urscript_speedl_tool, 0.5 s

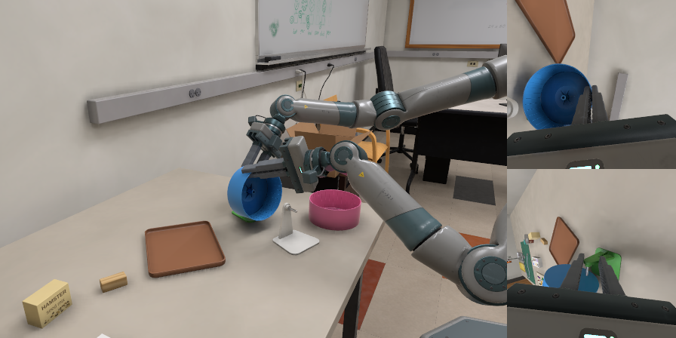R -28 400 1028, -46 73 -51, 53 68 51, 33. L -16 325 910, -86 26 43, -34 -94 -11, 4. Camera 487, 0 33 94, 100 1 0

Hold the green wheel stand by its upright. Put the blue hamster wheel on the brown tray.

speedl(in_tool([0.000, 0.000, 0.000, 0.00, 0.00, 0.00]), a=5) # right
rq_move(199) # right
speedl(in_tool([0.044, 0.043, 0.048, 0.37, -0.13, 0.59]), a=5) # left
rq_move(255) # left
